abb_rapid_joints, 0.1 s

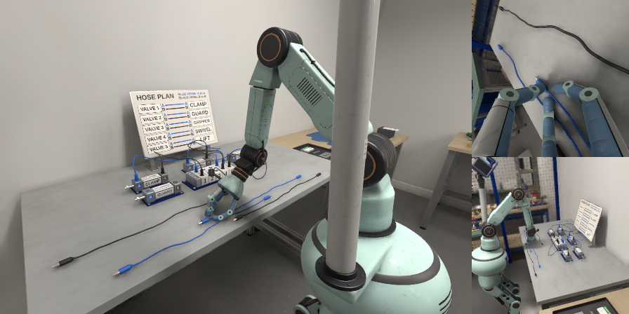R joints -5 34 133 91 46 6, 321 213 865, 1 73 -69, 1 -69 -73, 17, tips 0 -18 147, 15 5 145, -15 5 145. Torso joints 279. Base. Camera -211 590 1321, 70 -62 -36, -66 -75 3
MoveAbsJ [-5.2,34.0,133.4,91.2,45.5,5.9], vmax, fine, tool0;
g_MoveTo 17.4;
Set_thumb [0.0,-18.4,146.9];
Set_index [15.4,5.2,145.2];
Set_middle [-14.8,4.7,145.2];
Set_torso [278.8];
Set_base [0.0,0.0,0.0];

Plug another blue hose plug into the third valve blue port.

MoveAbsJ [-5.4,34.5,133.2,91.8,45.3,5.4], vmax, fine, tool0;
g_MoveTo 23.1;
Set_thumb [0.0,-17.6,146.4];
Set_index [16.7,11.7,147.6];
Set_middle [-17.0,11.4,147.6];
Set_base [-0.1,0.1,0.0];
